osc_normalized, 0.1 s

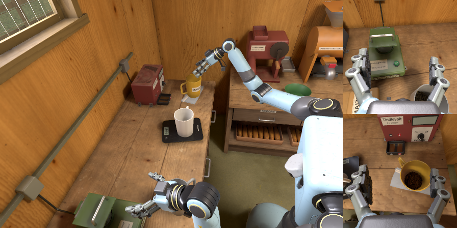R 683 -468 1072, 75 22 -62, 24 -97 -5, 104. L 600 324 1100, 89 0 -46, 0 -100 1, 104. Camera 329 547 1704, 36 -65 -67, -91 -40 -10

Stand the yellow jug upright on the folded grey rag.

done
